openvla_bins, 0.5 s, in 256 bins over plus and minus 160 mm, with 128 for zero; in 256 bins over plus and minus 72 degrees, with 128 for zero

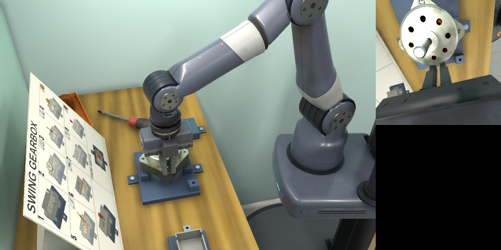R -46 103 992, 2 77 64, 96 -19 20, 10. Base. Camera 791, -1 -77 -63

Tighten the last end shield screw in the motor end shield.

127 128 128 129 143 142 57 128 128 128
